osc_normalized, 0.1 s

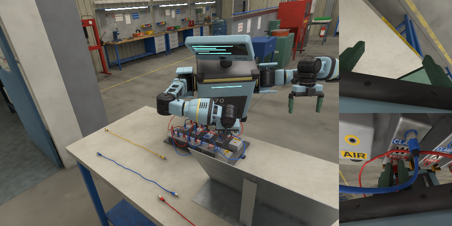R 349 -21 74, -55 5 -83, -7 -100 -1, 10. L 372 336 208, 19 0 -98, 0 100 0, 110. Base. Camera 1287 -168 686, -88 -14 -45, -11 99 -10

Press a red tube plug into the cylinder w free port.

[0.000, 0.003, -0.003, -0.001, -0.004, 0.000, 1.00, 0.000, 0.000, 0.000, 0.000, 0.000, 0.000, -1.00, 0.000, 0.000, 0.000]
